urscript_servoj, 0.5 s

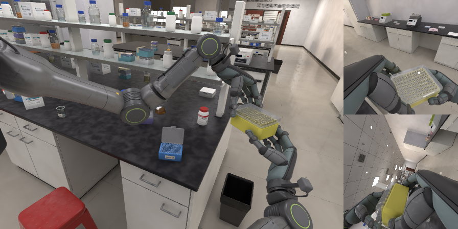R joints 52 -1 37 124 -51 -9, 827 78 362, -15 91 38, 99 16 1, 80, tips 18 8 148, 25 106 149, 5 107 149, -15 100 145, -33 102 130. L joints 56 17 84 31 -95 38, 816 152 399, 0 -47 -88, -99 -11 6, 101, tips 18 1 150, 25 -117 150, 5 -120 149, -14 -118 145, -33 -119 125. Torso joints 852. Camera 388 -292 669, 31 83 -47, 95 -32 4
servoj([0.9023, -0.0142, 0.6404, 2.1563, -0.8910, -0.1523]) # right
rq_move(76) # right
set_thumb([0.018, 0.008, 0.148]) # right
set_index([0.025, 0.106, 0.149]) # right
set_middle([0.005, 0.107, 0.149]) # right
set_ring([-0.015, 0.100, 0.145]) # right
set_little([-0.033, 0.102, 0.130]) # right
servoj([0.9737, 0.2925, 1.4716, 0.5326, -1.6590, 0.6704]) # left
rq_move(29) # left
set_thumb([0.018, 0.001, 0.150]) # left
set_index([0.025, -0.117, 0.150]) # left
set_middle([0.005, -0.120, 0.149]) # left
set_ring([-0.014, -0.118, 0.145]) # left
set_little([-0.033, -0.119, 0.125]) # left
set_torso([0.852])

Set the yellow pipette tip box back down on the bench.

servoj([0.9017, -0.0144, 0.6412, 2.1571, -0.8910, -0.1523]) # right
rq_move(109) # right
set_thumb([0.021, 0.034, 0.146]) # right
set_index([0.024, 0.090, 0.149]) # right
set_middle([0.005, 0.097, 0.148]) # right
servoj([0.9443, 0.2555, 1.4650, 0.4893, -1.6224, 0.6582]) # left
rq_move(25) # left
set_thumb([0.018, 0.007, 0.148]) # left
set_index([0.025, -0.122, 0.149]) # left
set_middle([0.005, -0.110, 0.149]) # left
set_ring([-0.015, -0.107, 0.145]) # left
set_little([-0.033, -0.115, 0.126]) # left
